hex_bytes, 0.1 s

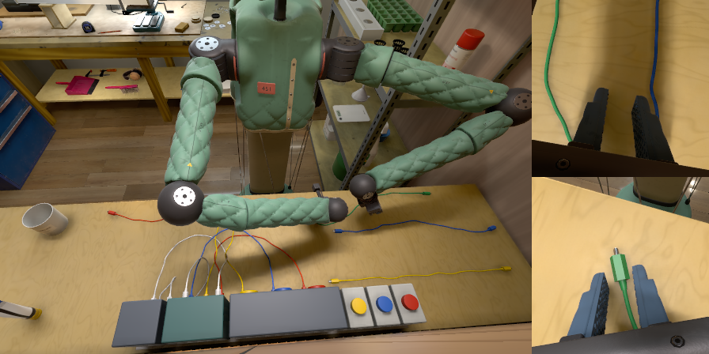R 179 909 476, -34 82 46, 81 0 59, 25. L 467 872 458, 57 82 4, 7 0 -100, 25. Base. Camera 1909, 1 82 57, 100 -2 0

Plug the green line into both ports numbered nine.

800800800800800800C69800800800800800800C6C800800800
